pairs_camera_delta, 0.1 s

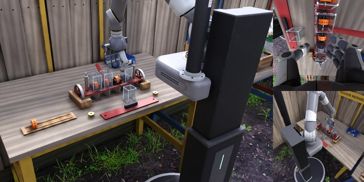R -104 -145 1406, 1 86 51, -59 -41 69, 58, tips 0 -41 176, 30 42 179, 0 40 178, -30 40 178. Base. Camera 719, 4 -88 -47

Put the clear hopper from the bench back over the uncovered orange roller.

position x=+26 y=+14 z=-30 rotation rx=-0.1 ry=+0.1 rz=-0.3 thumb thumb_x=+0 thumb_y=+0 thumb_z=+0 index index_x=+0 index_y=-2 index_z=+0 middle middle_x=+0 middle_y=+0 middle_z=+0 ring ring_x=+0 ring_y=+0 ring_z=+0 | base forward=+0 left=+0 turn_left=+0.0
